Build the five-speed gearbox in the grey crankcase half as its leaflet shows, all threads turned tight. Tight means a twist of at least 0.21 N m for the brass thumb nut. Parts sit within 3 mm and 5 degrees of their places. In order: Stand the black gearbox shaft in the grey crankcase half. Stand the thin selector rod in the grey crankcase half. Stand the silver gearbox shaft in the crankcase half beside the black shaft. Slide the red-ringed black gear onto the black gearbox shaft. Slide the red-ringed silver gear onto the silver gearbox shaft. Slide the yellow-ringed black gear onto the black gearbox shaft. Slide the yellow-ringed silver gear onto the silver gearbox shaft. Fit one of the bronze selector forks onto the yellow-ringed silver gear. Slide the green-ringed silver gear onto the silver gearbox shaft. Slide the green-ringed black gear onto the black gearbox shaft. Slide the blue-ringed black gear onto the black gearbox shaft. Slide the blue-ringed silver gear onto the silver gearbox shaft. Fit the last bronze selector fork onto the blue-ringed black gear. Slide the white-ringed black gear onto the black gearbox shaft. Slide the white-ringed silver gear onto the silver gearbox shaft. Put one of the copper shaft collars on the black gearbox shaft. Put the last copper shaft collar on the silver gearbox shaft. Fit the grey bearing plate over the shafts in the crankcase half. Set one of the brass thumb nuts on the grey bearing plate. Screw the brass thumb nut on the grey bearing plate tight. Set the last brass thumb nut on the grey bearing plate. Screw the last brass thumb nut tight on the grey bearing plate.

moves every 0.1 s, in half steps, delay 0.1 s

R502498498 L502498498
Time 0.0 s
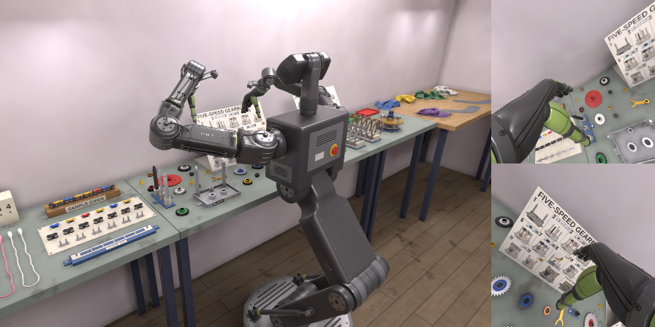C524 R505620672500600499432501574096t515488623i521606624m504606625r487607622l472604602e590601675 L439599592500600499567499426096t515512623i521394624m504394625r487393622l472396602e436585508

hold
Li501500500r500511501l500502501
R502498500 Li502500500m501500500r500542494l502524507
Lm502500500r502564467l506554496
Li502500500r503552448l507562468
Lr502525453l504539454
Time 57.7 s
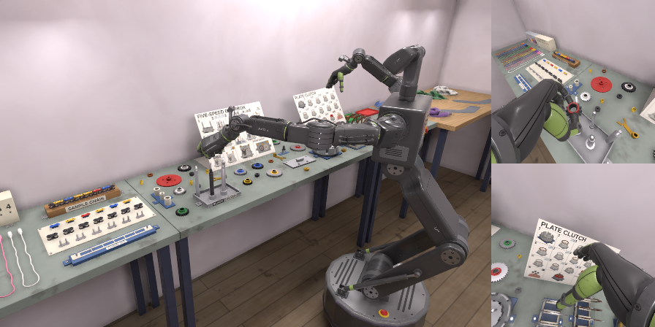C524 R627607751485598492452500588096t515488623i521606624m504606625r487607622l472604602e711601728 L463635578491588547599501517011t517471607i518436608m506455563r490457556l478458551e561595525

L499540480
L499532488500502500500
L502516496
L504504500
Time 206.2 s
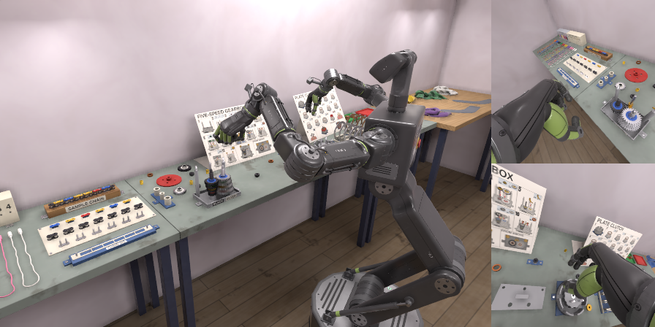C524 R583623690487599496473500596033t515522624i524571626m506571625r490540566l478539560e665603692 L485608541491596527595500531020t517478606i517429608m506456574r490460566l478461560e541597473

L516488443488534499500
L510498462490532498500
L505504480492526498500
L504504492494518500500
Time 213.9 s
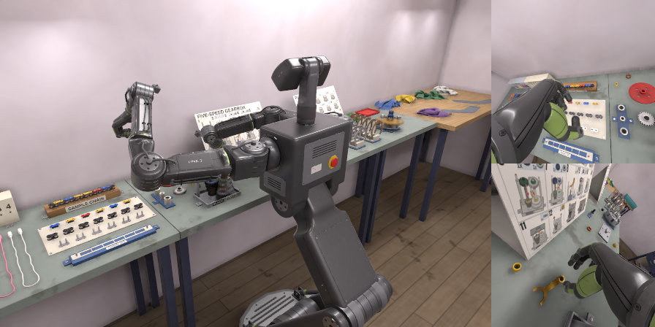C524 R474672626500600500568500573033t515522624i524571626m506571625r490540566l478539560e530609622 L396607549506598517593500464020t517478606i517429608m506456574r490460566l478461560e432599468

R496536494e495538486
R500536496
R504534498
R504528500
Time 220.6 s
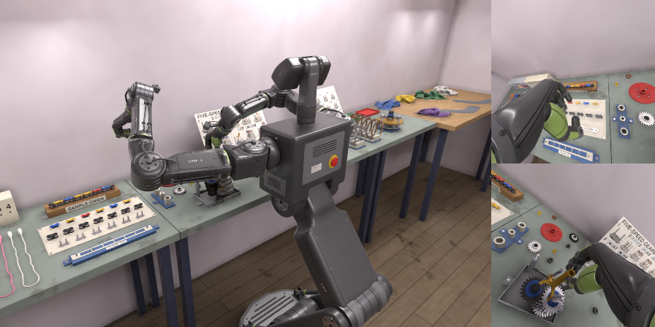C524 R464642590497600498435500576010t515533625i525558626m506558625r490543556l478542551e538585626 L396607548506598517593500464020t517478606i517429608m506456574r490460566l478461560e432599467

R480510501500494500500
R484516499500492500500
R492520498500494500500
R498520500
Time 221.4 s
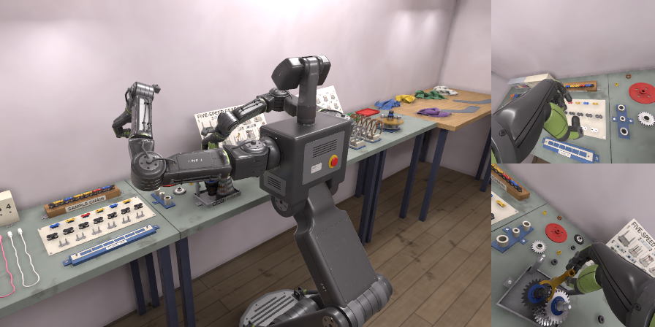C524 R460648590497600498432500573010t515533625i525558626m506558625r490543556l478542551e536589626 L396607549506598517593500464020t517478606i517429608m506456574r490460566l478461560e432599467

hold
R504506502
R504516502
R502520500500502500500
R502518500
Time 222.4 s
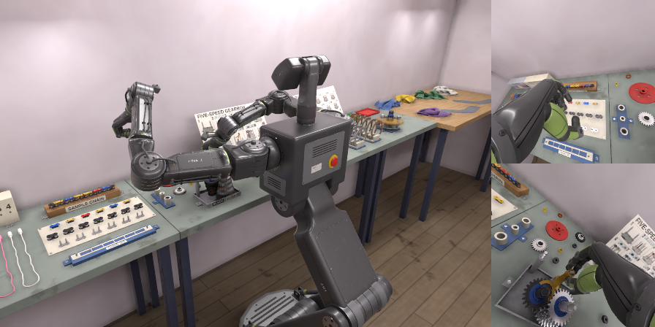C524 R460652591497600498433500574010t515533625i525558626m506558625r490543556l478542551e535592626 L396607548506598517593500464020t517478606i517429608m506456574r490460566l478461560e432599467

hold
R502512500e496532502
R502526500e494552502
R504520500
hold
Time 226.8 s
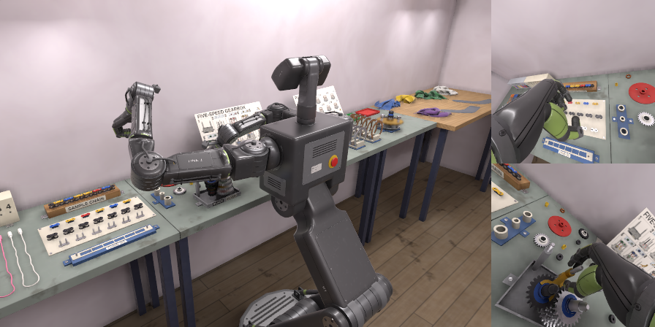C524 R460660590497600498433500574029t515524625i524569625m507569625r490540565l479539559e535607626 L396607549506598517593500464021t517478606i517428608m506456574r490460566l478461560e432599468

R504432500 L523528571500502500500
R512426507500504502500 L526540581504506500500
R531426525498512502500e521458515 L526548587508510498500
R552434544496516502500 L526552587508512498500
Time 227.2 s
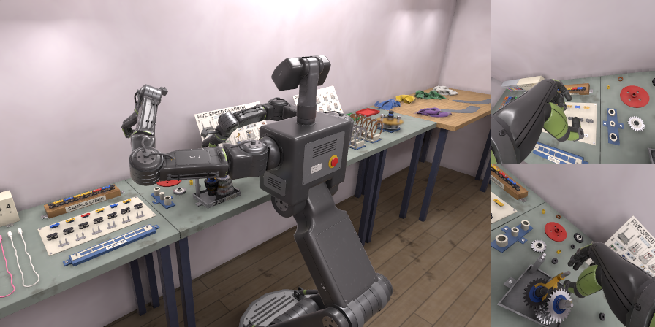C524 R461647590497600498434500575029t515524625i524569625m507569625r490540566l479539559e535601627 L400613563507598517593500462024t517480606i517426608m506456574r490460566l478461560e429599476

R571448559498516504500 L526552585508514496500
R581460569498514504500e578460549 L526550585510514496500
R583464572498512502500e588456546 L524554585508512498500
R583464572498512500500e590476542 L524554585508512498500
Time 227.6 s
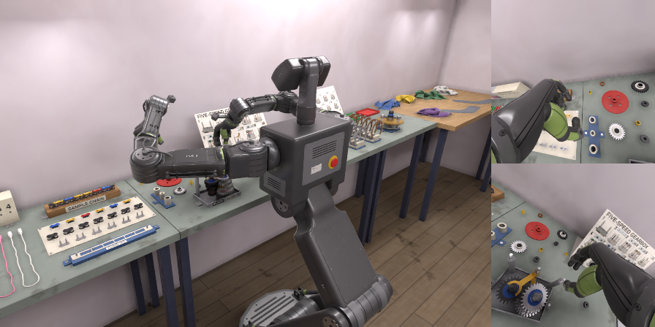C524 R474635602494600497443499582029t515524625i524569625m507569625r490540566l479539559e549593636 L405625582512597522588499453024t517480606i517426608m506456574r490460566l478461560e426603487

R583468570498510500500e596494540 L522556585508510498500
R583466570498510502500e602494534 L522556583508510498500
R583468570498510502500 L522556583508510496500
R585468570500510500500 L522554583508512496500
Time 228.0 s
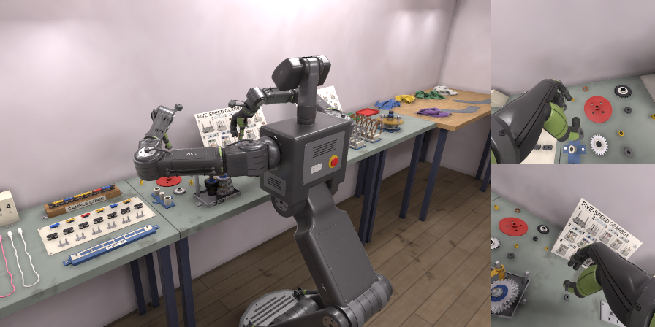C524 R489629616492600496449500586029t515524625i524569625m507569625r490540566l479539559e570589644 L410636599516595525585500447024t517480606i517426608m506456574r490460566l478461560e425608499

R585468572500508500500 L522556583508512496500
R583468572498508502500 L520558581506510498500e511528568
R583470572498508502500 L518560583506510498500e515524569
R583470572500508502500 L516558583508512496500
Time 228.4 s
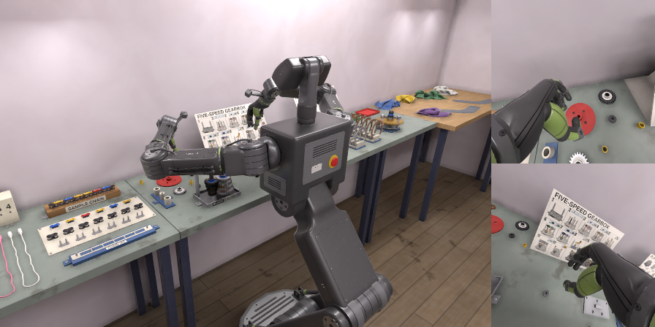C524 R509622634491599495456500590029t515524625i524569625m507569625r490540566l479539559e593590647 L415651619523593528579499439024t517480606i517426608m506456574r490460566l478461560e426614513

R583470570500508502500 L516560581508512496500
R583472572500510502500 L513562579508512496500
R583472570498510500500e581510476 L509562578508512496500
R583472570498510500500e575506473 L507556570508510496500
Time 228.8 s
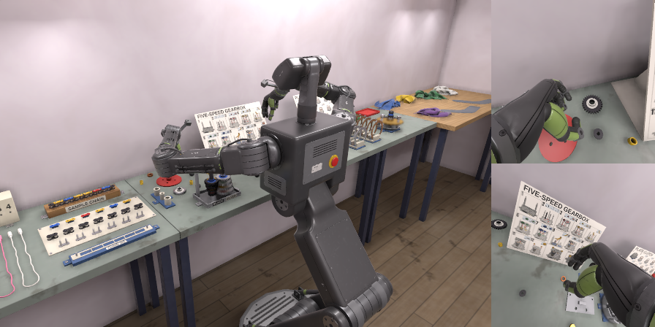C524 R527616650489599496462499592029t515524625i524569625m507569625r490540566l479539559e614593644 L418664637529591530573500432024t517480606i517426608m506456574r490460566l478461560e432621529

R581472571500510502500 L505546560506510496500
R581474571500510502500 L502532538504506496500
R583474570500510502500 L499512516
R581476569500512504500 L498500500502500500500
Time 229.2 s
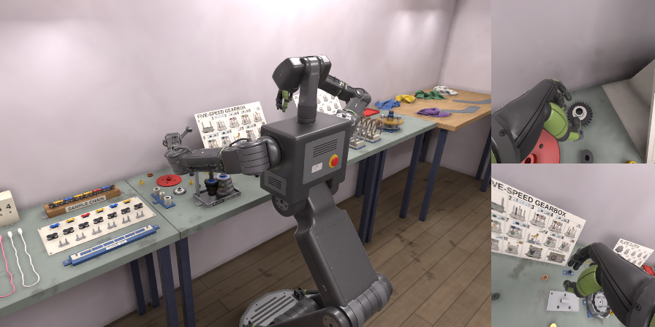C524 R542611664487599496468500595029t515524625i524569625m507569625r490540566l479539559e628595638 L420674650534589531568499427024t517480606i517426608m506456574r490460566l478461560e441626543

R579476567500514504500
R569484559500516502500
R550496544500518504500
R529502525500514502500
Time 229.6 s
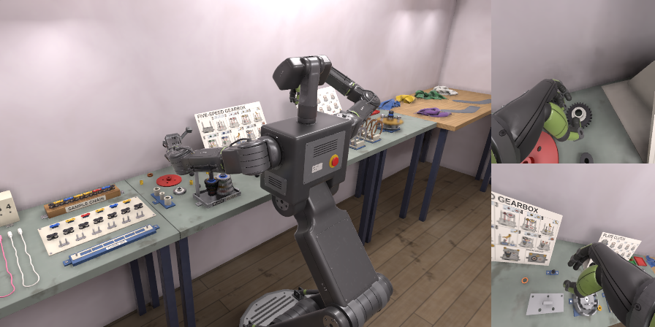C524 R561606681484599496478500598029t515524625i524569625m507569625r490540566l479539559e636597633 L420675651535588532568500427024t517480606i517426608m506456574r490460566l478461560e441626544

R512500507
L500498496
hold
hold
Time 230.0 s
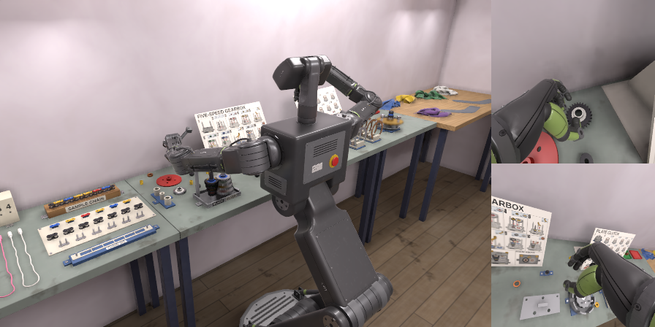C524 R565607685483599497484500599029t515524625i524569625m507569625r490540566l479539559e637598632 L420675651535588532568500427024t517480606i517426608m506456574r490460566l478461560e441626544

hold
hold
R496496494
R496496492
hold
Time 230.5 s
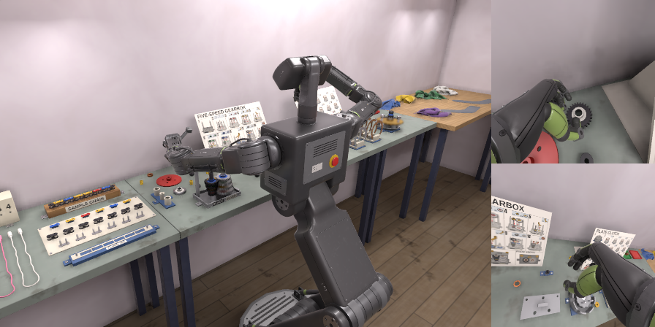C524 R565607684483599497484500599029t515524625i524569625m507569625r490540566l479539559e637598632 L420675651535588532568500427024t517480606i517426608m506456574r490460566l478461560e441626544

hold
L502498498
L506506504
L508518508
L508528506
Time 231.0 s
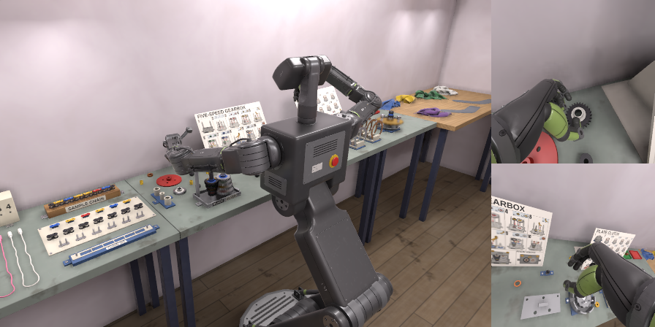C524 R565607684483599497484500599029t515524625i524569625m507569625r490540566l479539559e637598632 L420676651535588532568500427024t517480606i517426608m506456574r490460566l478461560e442626544

L504532504
L502528500
L500524496
L500512496
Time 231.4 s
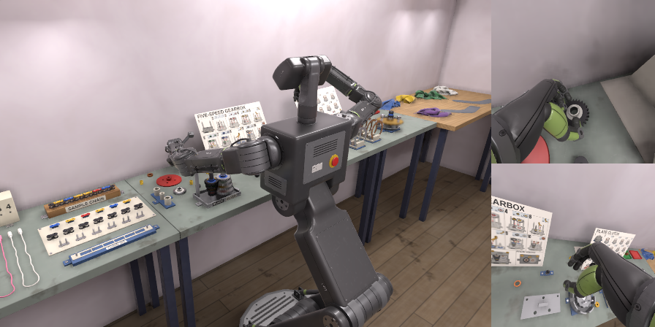C524 R565607684483599497484500599029t515524625i524569625m507569625r490540566l479539559e637598632 L421683653535588532568500427024t517480606i517426608m506456574r490460566l478461560e445629547

hold
hold
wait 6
Lt500495500i500505500
L502498496
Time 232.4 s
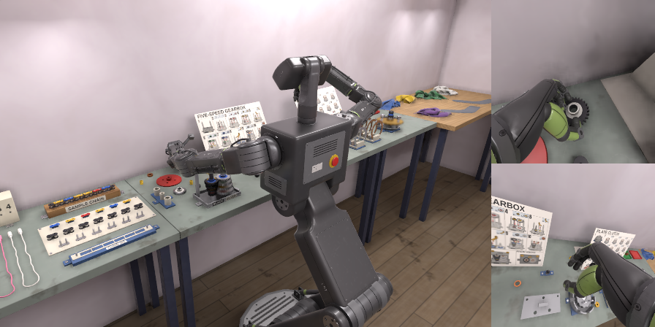C524 R565607684483599497484500599029t515524625i524569625m507569625r490540566l479539559e637598632 L421685653535588532568500427024t517480606i517426608m506456574r490460566l478461560e445630547

Lt500497500i500503500
Lt500498499i500502498
Lt500499500i500501500
Lt500499500i501504499
Lt500495499i501509498m500500497r500500497l501500498
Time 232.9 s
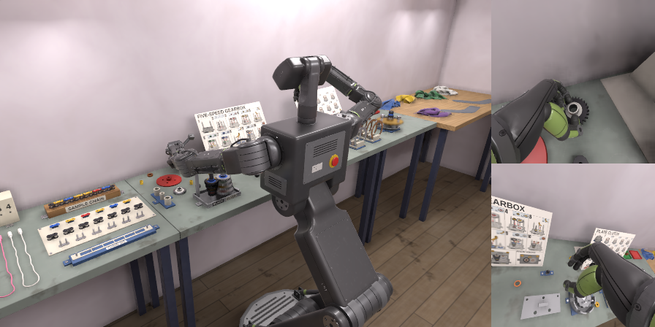C524 R565607684483599497484500599029t515524625i524569625m507569625r490540566l479539559e637598632 L421685653535588532568500427016t517475606i517431607m506456574r490460566l478461560e445630547

Lt500499500i500502500m500500501r500499500l501500500
L502498498t500501500i499497501m500500501r500500501
L502500498l500500501
L500504498
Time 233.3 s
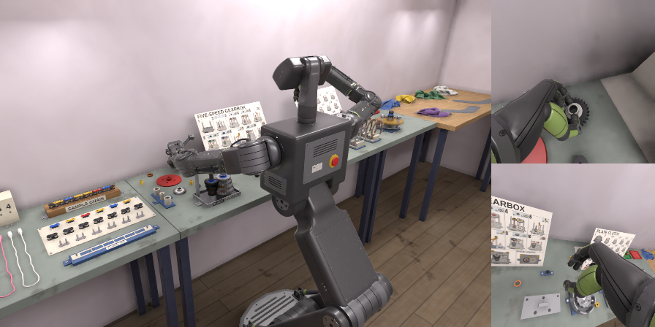C524 R565607684483599497484500599029t515524625i524569625m507569625r490540566l479539559e637598632 L422685653535588532568500427014t517474606i517433607m506457574r490460566l479461559e445630547

L500508496
L502508496
hold
hold
Lt501496501i501505500
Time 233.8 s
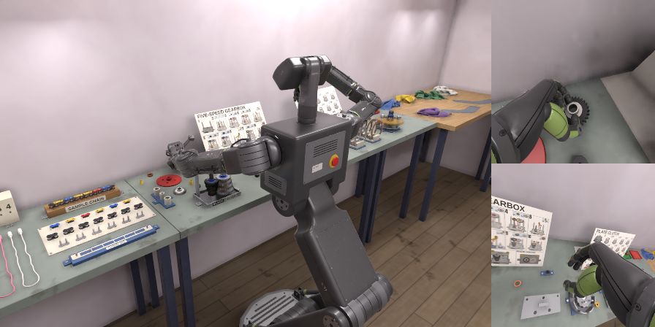C524 R565607684483599497484500599029t515524625i524569625m507569625r490540566l479539559e637598632 L422686653535588532568500427016t517475606i517431608m506456574r490460566l479461559e446631548

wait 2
Li500505500
Lt499498499i500504498m500500499r500500499
Lt500494497i501508496m500500497r500500497l500500498
Lt500490495i502510494l501500497
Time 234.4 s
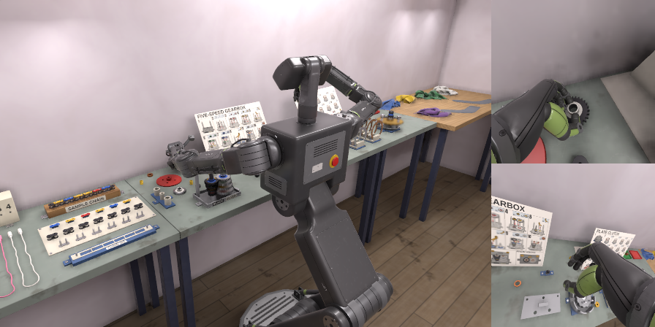C524 R565607684483599497484500599029t515524625i524569625m507569625r490540566l479539559e637598632 L422686653535588532568500427011t518472606i518436608m506456574r490460566l479461559e446631548

Li502510495m500500497r500500497
Lt500488496i502512495m500500497r500500497l501499497
L500502496m500500497r500500497
Lm500500497r500500497l500500498
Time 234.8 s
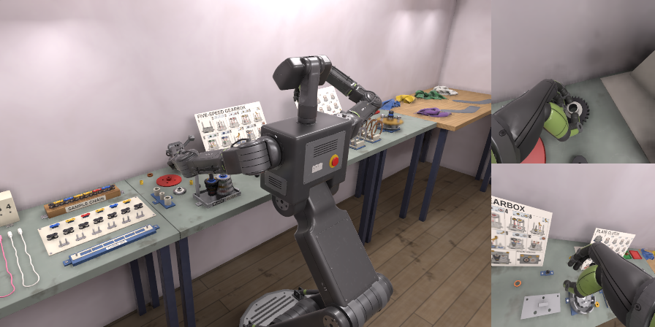C524 R565607684483599497484500599029t515524625i524569625m507569625r490540566l479539559e637598632 L422686653535588532568500427010t518471606i518436608m506456570r490460562l479461556e446631548

L500496496m500500497r500500497l500500498
L502490496
L502480498t501491496i502510495m500500497r500499497l500499498
L500470498t501492496i502509495m500500497l500499498
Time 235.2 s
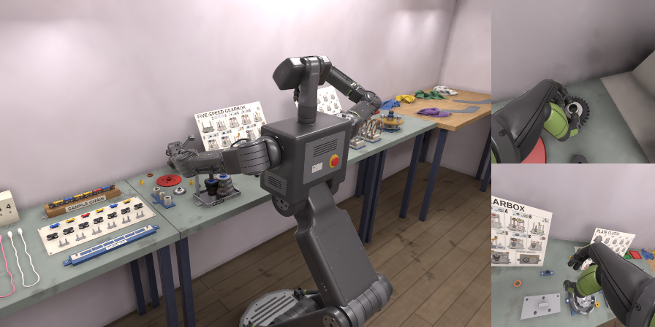C524 R564607684483599497484500599029t515524625i524569625m507569625r490540566l479539559e637598632 L422685653535588532568499427010t517471607i518436608m506456566r490460559l479460553e446631548

L500466496t501490496i502510495
L500468496t501489495i502512494m500499498r499499499l500499499
L502478498l500499499
Lr500498499
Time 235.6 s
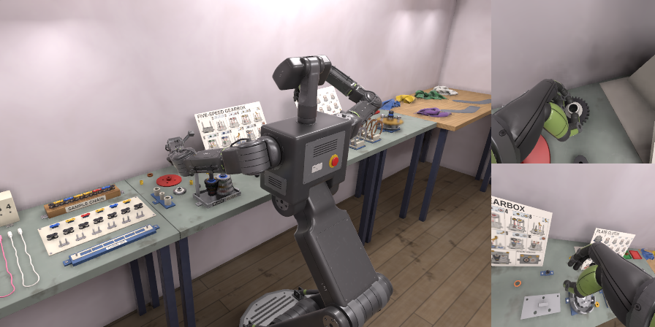C524 R565607684483599497484500599029t515524625i524569625m507569625r490540566l479539559e637598632 L422680653535588532568500427010t518471607i518436608m506456563r490459557l478459551e444629546

L500496496
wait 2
L502468492500492500500
L503436486500482500500e471468471
L505410474502474500500e458452460
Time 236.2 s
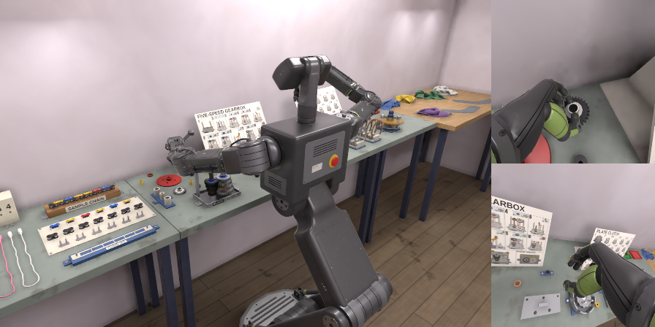C524 R565607684483599497484500599029t515524625i524569625m507569625r490540566l479539559e637598632 L422678652534588532570499428011t518471607i518436608m506455563r490458556l478459551e442628545

R500496496 L508404458502468500500e458454454
L509404440502464500500
L513410425500464498500
L512418415500464498500
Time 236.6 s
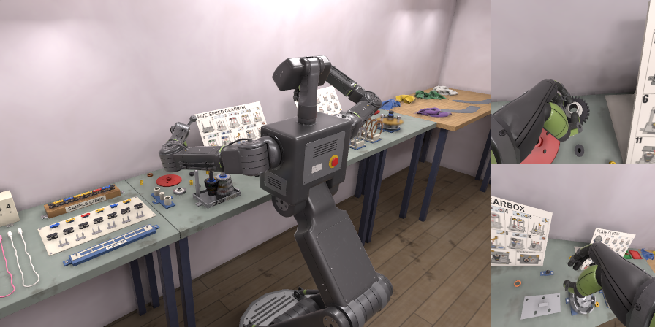C524 R565607684483599497484500599029t515524625i524569625m507569625r490540566l479539559e637598632 L423659645525588540584501446011t518471607i518436608m506455563r490458556l478459551e433618534

L514426411500464500500
L516436405500462498500
L516442405500462498500e484474449
L514454409500466498500e488476456
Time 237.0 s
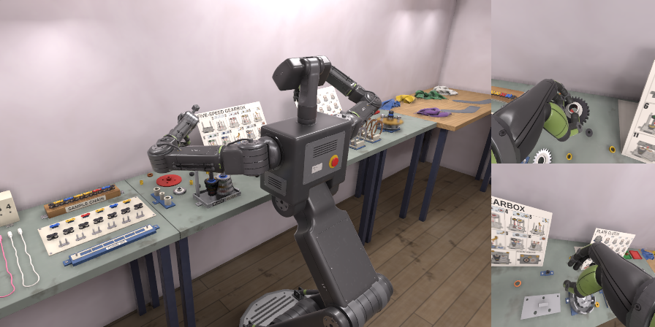C524 R565607684483599497484500599029t515524625i524569625m507569625r490540566l479539559e637598632 L425643626513588546596501471011t518471607i518436608m506455563r490458556l478459551e428613521

L512464415500472500500e490480458
L511480429498484500500e492490460
L508494446498494498500
L503500470
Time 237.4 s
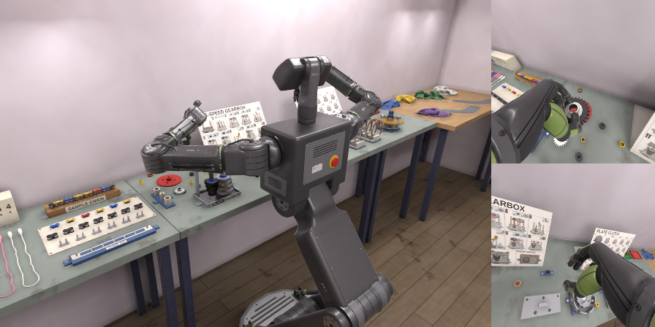C524 R565607684483599497484500599029t515524625i524569625m507569625r490540566l479539559e637598632 L428636609503587549600501490011t518471607i518436608m506455563r490458556l478459551e426609512

L501500488
hold
hold
hold
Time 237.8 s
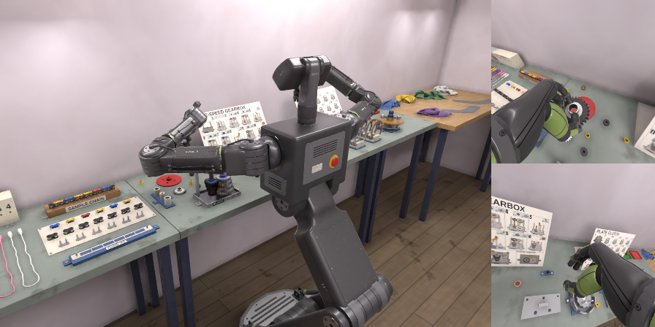C524 R564607684483599497484500599029t515524625i524569625m507569625r490540566l479539559e637598632 L428636606504587548600500491011t518471607i518436608m506455563r490458556l478459551e425609509

hold
B496498500
B486493500
B473486501
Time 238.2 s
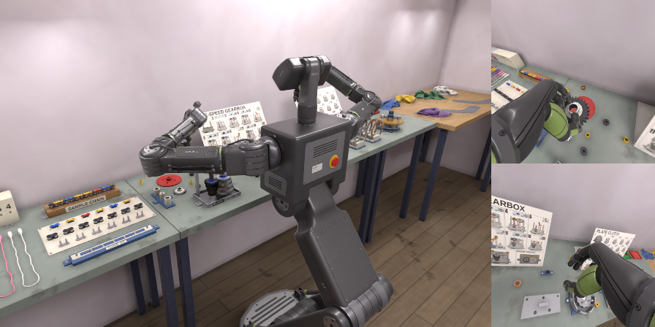C524 R565607684483599497484500599029t515524625i524569625m507569625r490540566l479539559e638598632 L428636606504588548600500491011t518471607i518436608m506455563r490458556l478459551e426609509

B461479501
B453475501
B451475501
R500500500500500502500 B455477501
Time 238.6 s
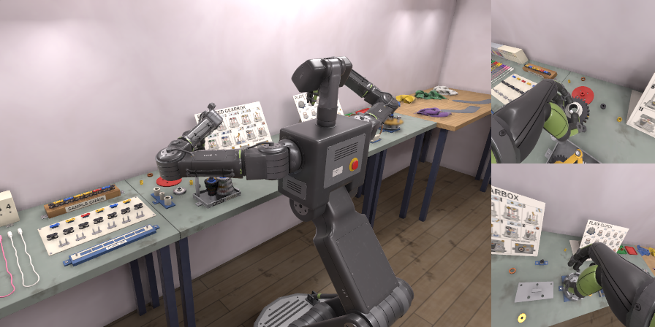C524 R584606675483599497484500599029t515524625i524569625m507569625r490540566l479539559e654598625 L447636596504587548600500491011t518471607i518436608m506455563r490458556l478459551e441609501

L490504502 B465482501
B479489501
hold
hold
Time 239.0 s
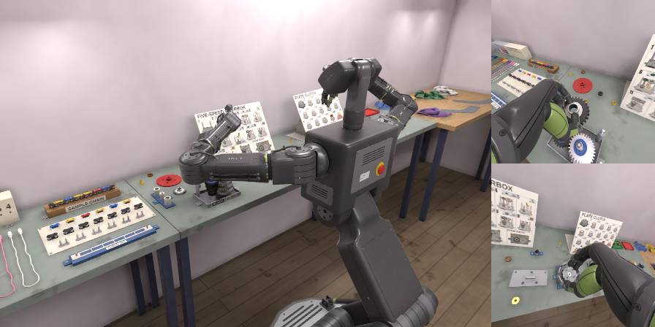C524 R597606669482598497484500599029t515524625i524569625m507569625r490540566l479539559e668598619 L461635590503587548600501491011t518471607i518436608m506455563r490458556l478459551e457609494

hold
hold
hold
hold
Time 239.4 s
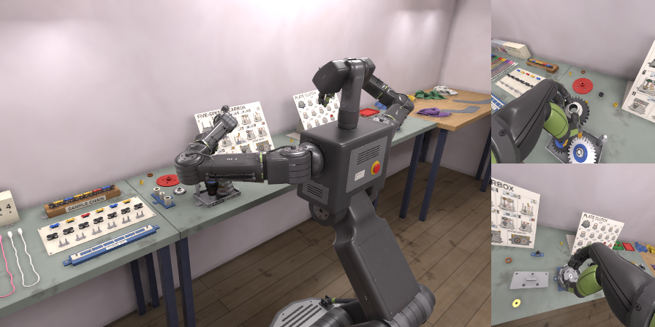C524 R594607670483598497484500599029t515524625i524569625m507569625r490540566l479539559e668598619 L458637591504588548600500491011t518471607i518436608m506455563r490458556l478459551e457609494

hold
hold
hold
hold
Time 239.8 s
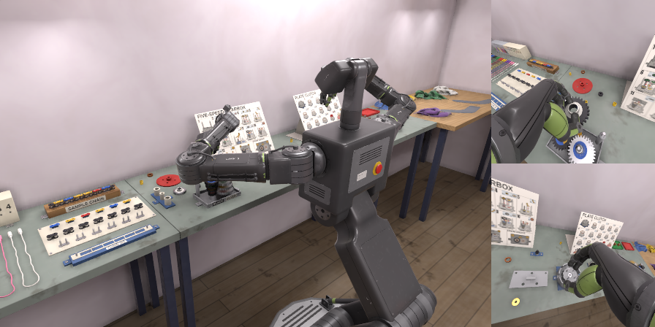C524 R596607670482598497484500599029t515524625i524569625m507569625r490540566l479539559e669598619 L460636591504588548600500491011t518471607i518436608m506455563r490458556l478459551e457609494

L502488490500494500500
L505480478500488500500
L508490462502484500500
L510510446502482500500
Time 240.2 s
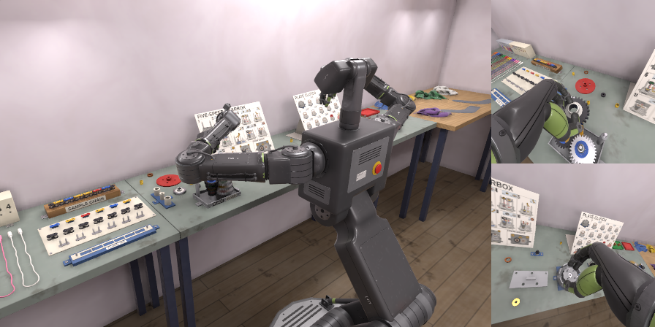C524 R595607670483598497484500599029t515524625i524569625m507569625r490540566l479539559e669598619 L460634588501587548600500497011t518471607i518436608m506455563r490458556l478459551e457608494

L509526440500480500500
L508534446500482500500
L504536462500484500500
L505530478500488500500
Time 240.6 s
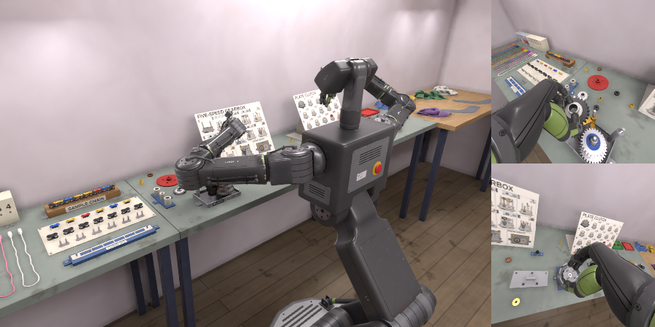C524 R595607670483598497484500599029t515524625i524569625m507569625r490540566l479539559e669598619 L461641577494587549599500511011t518471607i518436608m506455563r490458556l478459551e457611488

L504516490500492500500
L502504496
L500496498498500500500
hold
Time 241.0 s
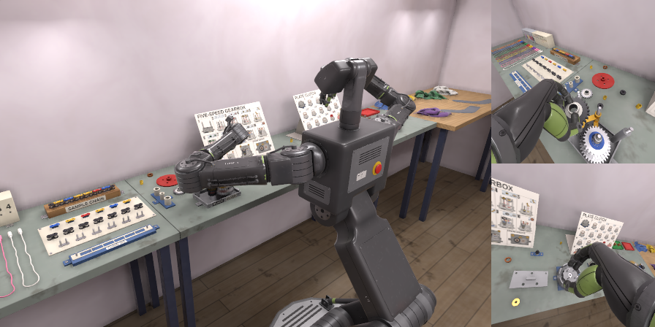C524 R595607670483598497484500599029t515524625i524569625m507569625r490540566l479539559e668598619 L462644575492587548599500516011t518471607i518436608m506455563r490458556l478459551e457613488

hold
hold
L504508502502500500500
L508518506
L508524506e500504508
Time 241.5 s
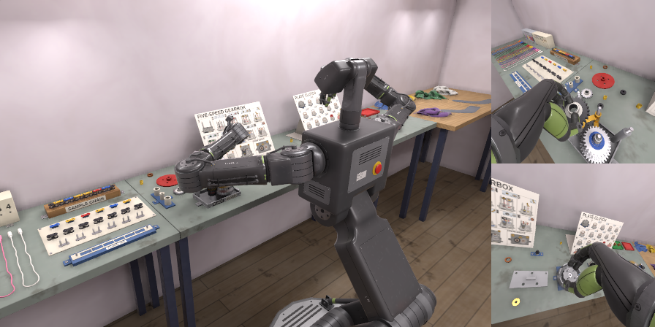C524 R595607670483598497484500599029t515524625i524569625m507569625r490540566l479539559e668598619 L462645576492587548599501515011t518471607i518436608m506455563r490458556l478459551e457613489

L504524502
L500524498
L500524496
L500524496
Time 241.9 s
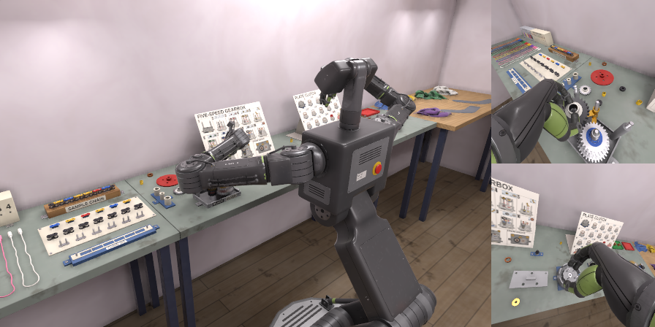C524 R595607670483598497484500599029t515524625i524569625m507569625r490540566l479539559e668598619 L463651577492587548599500515011t518471607i518436608m506455563r490458556l478459551e458615489

L500522496
L500514496
hold
hold
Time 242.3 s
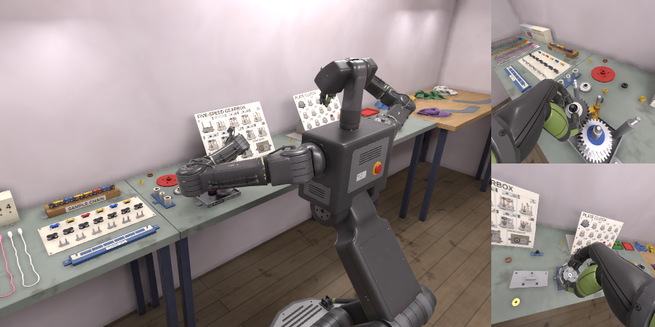C524 R595607670483598497484500599029t515524625i524569625m507569625r490540566l479539559e668598619 L463656577492587548599500515011t518471607i518436608m506455563r490458556l478459551e458618489

hold
L500506498
L500516498
L500520498500500502500
